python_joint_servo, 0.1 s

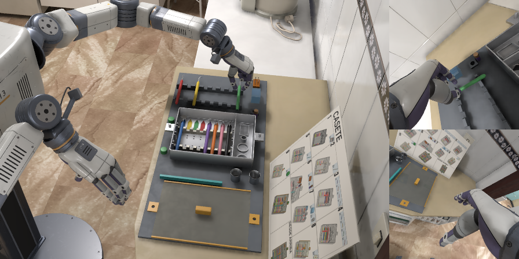R joints 95 48 -68 131 -108 101 -103, 450 -150 268, 0 0 -100, 100 0 0, 96, tips 15 -12 123, 21 106 124, 4 106 125, -13 107 122, -28 104 102. L joints 50 71 -50 82 65 -56 22, 596 533 65, -1 0 -100, -98 -20 1, 5, tips 15 -33 124, 15 -62 125, 6 -44 75, -10 -40 66, -21 -39 60. Torso joints 687. Base. Camera 840 -688 1078, -22 67 -71, 94 33 2
right.servo_j([1.650, 0.846, -1.180, 2.292, -1.882, 1.769, -1.800])
right.gripper.move(0.096)
right.move_thumb(0.015, -0.012, 0.123)
right.move_index(0.021, 0.106, 0.124)
right.move_middle(0.004, 0.106, 0.125)
right.move_ring(-0.013, 0.107, 0.122)
right.move_little(-0.028, 0.104, 0.102)
left.servo_j([0.866, 1.241, -0.865, 1.428, 1.131, -0.971, 0.385])
left.gripper.move(0.005)
left.move_thumb(0.015, -0.033, 0.124)
left.move_index(0.015, -0.062, 0.125)
left.move_middle(0.006, -0.044, 0.075)
left.move_ring(-0.010, -0.040, 0.066)
left.move_little(-0.021, -0.039, 0.060)
torso.move(0.687)
base.move(0.000, 0.000, 0.000)

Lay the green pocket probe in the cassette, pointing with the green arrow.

left.servo_j([0.857, 1.244, -0.863, 1.426, 1.130, -0.950, 0.386])
left.move_ring(-0.010, -0.040, 0.065)
left.move_little(-0.021, -0.039, 0.059)
